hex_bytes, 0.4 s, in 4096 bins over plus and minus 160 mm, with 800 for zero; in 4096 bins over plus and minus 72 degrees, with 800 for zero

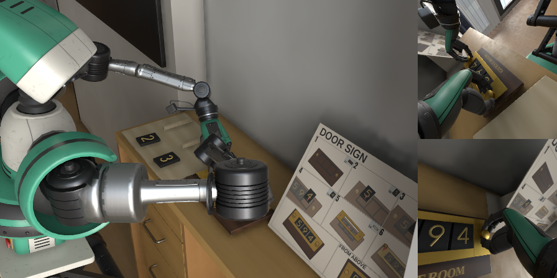R 84 843 1037, 1 100 1, 100 -1 5, 18, tips 14 30 124, 24 62 125, 6 63 125, -10 42 56, -22 42 51. L -23 844 1225, 0 100 2, -34 -2 94, 17, tips 17 -31 123, 24 -63 125, 6 -63 124, -10 -43 56, -22 -42 51. Base. Camera 1701, -2 52 85, 100 4 0

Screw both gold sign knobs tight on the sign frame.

8037F77F8807801CA6F878158028038008008008008008008008008008008008007F17FD7E58027FED2FF7D7ED7FF80A800800800800800800800800800800800800800800800
